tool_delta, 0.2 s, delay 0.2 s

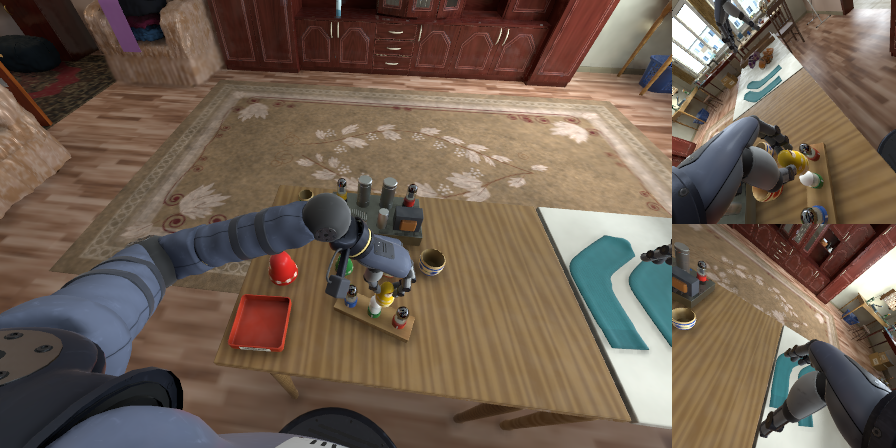R 508 389 199, 0 100 0, 29 0 96, 96, tips 15 -12 123, 21 106 124, 4 106 125, -13 107 122, -28 104 102. L 99 503 256, 5 100 0, -100 5 4, 19, tips 15 -30 124, 24 -64 125, 6 -65 125, -10 -43 56, -22 -41 51. Base. Head 17 50. Camera 683, 0 77 64, 100 0 0

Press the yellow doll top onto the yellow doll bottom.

R500500500 L409549494500499472485t501490497i499506498m500504498r500501500l501501501 B500500500
